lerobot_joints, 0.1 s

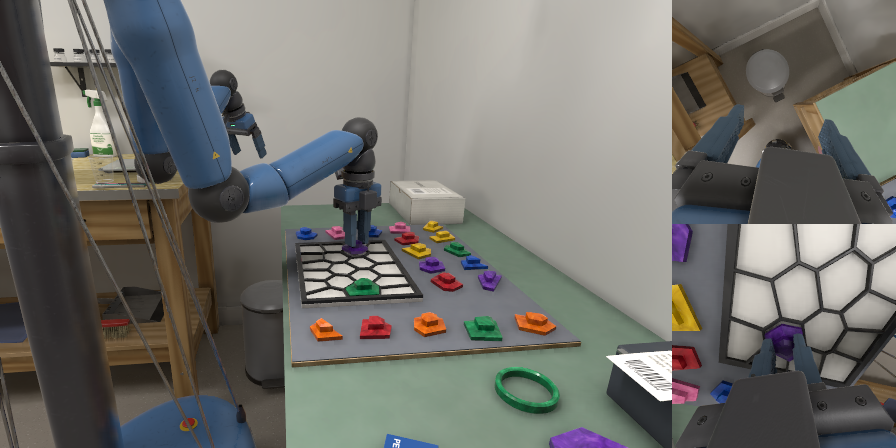R joints -16 9 101 0 -110 95, 470 -100 55, 0 1 -100, -98 -19 -1, 25. L joints 40 -5 137 0 -106 -3, 357 448 177, 33 28 -90, 61 -79 -2, 94. Torso joints 694. Base. Camera 75 -895 377, 38 87 -31, 92 -40 1
{"right_j1.pos": -16.3, "right_j2.pos": 9.2, "right_j3.pos": 100.7, "right_j4.pos": 0.3, "right_j5.pos": -109.5, "right_j6.pos": 95.3, "right_grip.pos": 26, "left_j1.pos": 40.0, "left_j2.pos": -5.3, "left_j3.pos": 137.2, "left_j4.pos": -0.1, "left_j5.pos": -106.1, "left_j6.pos": -2.8, "left_grip.pos": 100, "t1.pos": 693.5, "forward.pos": 0.0, "left.pos": 0.0, "turn_left.pos": 0.0}

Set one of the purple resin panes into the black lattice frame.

{"right_j1.pos": -16.1, "right_j2.pos": 9.0, "right_j3.pos": 100.7, "right_j4.pos": 0.3, "right_j5.pos": -109.3, "right_j6.pos": 95.2, "right_grip.pos": 0, "left_j1.pos": 40.0, "left_j2.pos": -5.2, "left_j3.pos": 137.2, "left_j4.pos": -0.1, "left_j5.pos": -106.1, "left_j6.pos": -2.8, "left_grip.pos": 100, "t1.pos": 693.6, "forward.pos": 0.1, "left.pos": 0.0, "turn_left.pos": 0.0}
